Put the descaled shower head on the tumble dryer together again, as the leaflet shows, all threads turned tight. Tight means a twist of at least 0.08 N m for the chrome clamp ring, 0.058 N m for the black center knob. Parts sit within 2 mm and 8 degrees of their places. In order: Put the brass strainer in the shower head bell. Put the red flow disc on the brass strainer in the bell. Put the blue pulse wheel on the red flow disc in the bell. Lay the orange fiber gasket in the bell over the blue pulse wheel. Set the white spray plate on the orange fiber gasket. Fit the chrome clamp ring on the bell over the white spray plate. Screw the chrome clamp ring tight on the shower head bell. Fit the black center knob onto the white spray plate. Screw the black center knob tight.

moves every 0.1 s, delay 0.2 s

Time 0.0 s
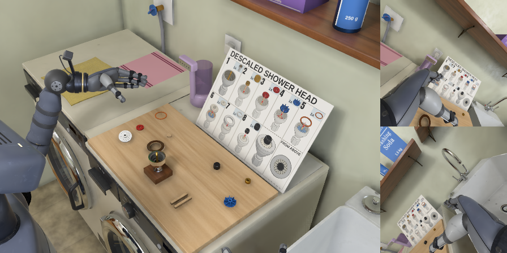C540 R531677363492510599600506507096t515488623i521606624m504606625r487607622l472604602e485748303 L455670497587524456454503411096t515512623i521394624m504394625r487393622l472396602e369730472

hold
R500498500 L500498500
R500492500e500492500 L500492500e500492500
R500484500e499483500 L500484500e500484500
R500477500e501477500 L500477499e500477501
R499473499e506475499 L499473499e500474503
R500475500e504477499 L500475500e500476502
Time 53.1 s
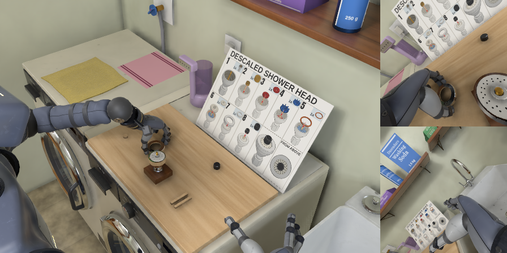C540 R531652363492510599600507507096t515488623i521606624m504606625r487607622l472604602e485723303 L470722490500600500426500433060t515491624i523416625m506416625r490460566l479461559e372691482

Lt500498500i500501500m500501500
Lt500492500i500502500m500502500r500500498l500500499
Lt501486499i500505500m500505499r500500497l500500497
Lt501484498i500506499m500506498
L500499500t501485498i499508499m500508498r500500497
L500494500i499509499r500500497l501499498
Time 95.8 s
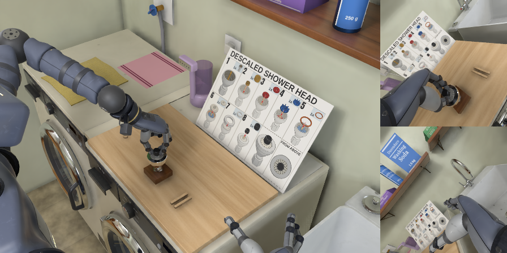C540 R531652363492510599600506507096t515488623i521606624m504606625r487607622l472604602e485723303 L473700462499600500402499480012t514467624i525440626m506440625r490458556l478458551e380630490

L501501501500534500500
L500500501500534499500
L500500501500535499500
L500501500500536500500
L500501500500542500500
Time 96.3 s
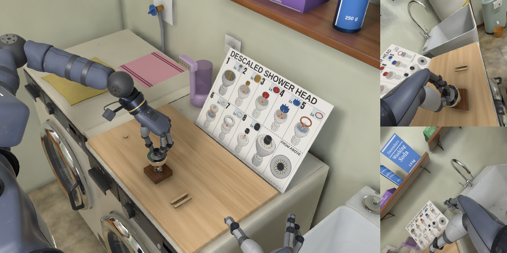C540 R531652363492510599600506507096t515488623i521606624m504606625r487607622l472604602e485723303 L473700462500600500412500548012t516467624i524440626m506441625r489457556l478458551e377637491

L500501500500547500500e532511500
L501501500501551500500
L501501500501553500500t500482494
L501501500500554500500e549504490
L500501500501555500500
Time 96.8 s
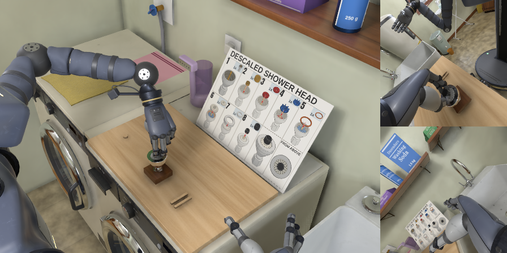C540 R531652363492510599600506507096t515488623i521606624m504606625r487607622l472604602e485723303 L474700462500600500480500598012t516467624i524440626m506441625r489457556l478458551e395643491

L500501500501555500500e547500484
L501501500501554500500
L501501500502554500500e537497482
L500501500502552500500e532485481
L500501500502534501500
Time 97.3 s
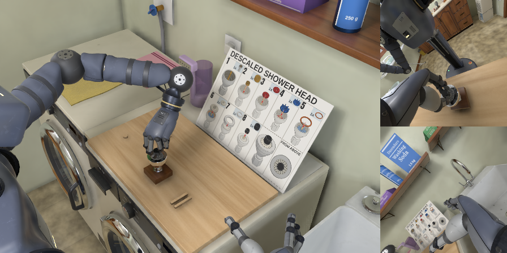C540 R531652363492510599600507507096t515488623i521606624m504606625r487607622l472604602e485723303 L474700462501600499572500569012t515467624i524440626m506440625r489457556l478458551e418643483

L500500500501514500500
L500501501501503500500
hold
hold
L501500500501502500500t501489497i498507498m500504499
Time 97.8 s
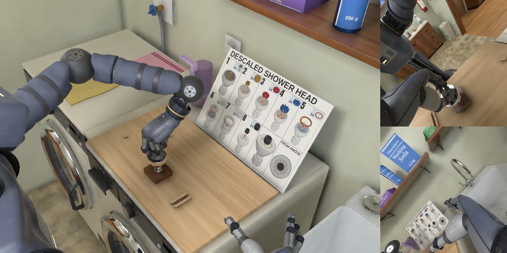C540 R531652363492510599600506507096t515488623i521606624m504606625r487607622l472604602e485723303 L474700462500600499590500544012t515467624i524440626m506440625r489457556l478458551e423640480

L500500500500503499500t500498500i500501500m500501500
L500501500500500499500t500501500i500499500m500499500
L500501501500494500500t500502500i500498500m500497500
L501501501500483500500t500503500i500496500m500496500e495498503
L500501501500472500500t500506500i500492500m500494500r500501501l500501501
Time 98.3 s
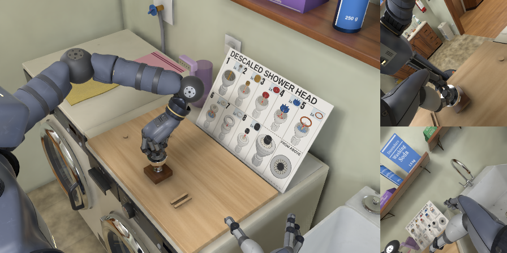C540 R531652363492510599600506507096t515488623i521606624m504606625r487607622l472604602e485723303 L474700462500600500590500543015t515469625i525439626m506439625r489457556l478458551e423640480

L500500501500460500500t500504500i499493499m500494500r500502504
L499500500500451500500i499496499m500497500r500501503l501502505e469502516
L499499501500446500500i499500500r500501507l501501504
L499499501500445499500i500501500l501502504e454497517
L499499500500445499500l500501505
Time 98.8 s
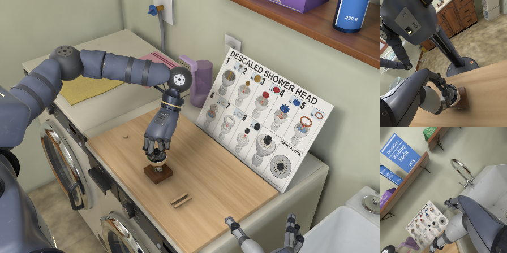C540 R532653363492510599600507507096t515488623i521606624m504606625r487607622l472604602e485723303 L474701462500600501543500590027t514474625i524431625m506432625r490459559l478460554e414640485

L499499500499445499500r500500502e450494511
L499499500499445499500r500500502
L499500500500446500500
L499499499500453499500e467485499
L500499499500460499500
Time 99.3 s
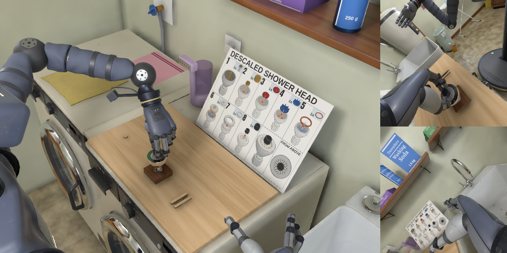C540 R531652363492510599600506507096t515488623i521606624m504606625r487607622l472604602e485723303 L474701463499600501437499578027t514474625i524432625m506433625r490460566l478461559e384637491

L500499499500463500500
L500500499500466500500
L499500499500469500500
L499500499499470500500e499493498
L500500499499469500500e500509503
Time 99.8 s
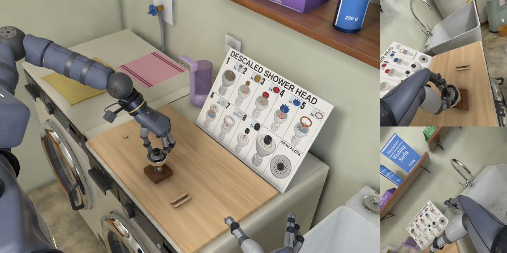C540 R531652363492510599600506507096t515488623i521606624m504606625r487607622l472604602e485723303 L473701462499600501404499527027t514474625i524432625m506433625r490460566l478461559e378628489

L500500500500465500500e505518505
L501500501501462500500e512521506
L501499501500457500500
L501500500500450500500m501500500
L501500499500446500500
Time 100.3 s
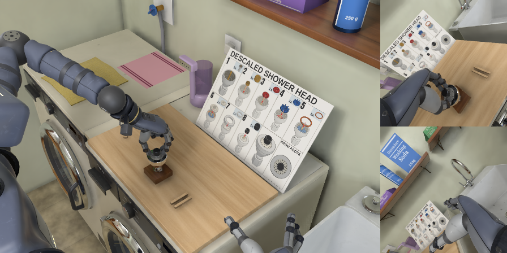C540 R531652363492510599600506507096t515488623i521606624m504606625r487607622l472604602e485723303 L473701462499600500407499464027t514474625i524432625m506433625r490460566l478461559e379632490

L501500498500445500500
L501500499500444501500e557491482
L501500500501444501500e554491479
L500500500501445501500e546495479
L500501499500445501500e540491477
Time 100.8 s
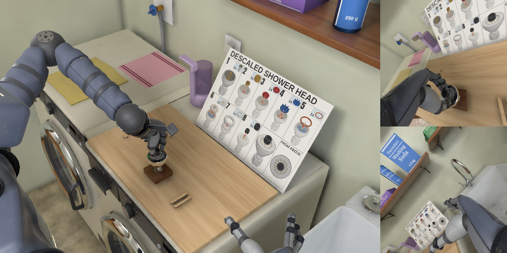C540 R531653363492510599600507507096t515488623i521606624m504606625r487607622l472604602e485723303 L474700462501600500490500401027t514474625i524432625m507433625r490460566l478461559e409629484

L500500499499457501500e528487480
L500499500500478501500
hold
hold
hold
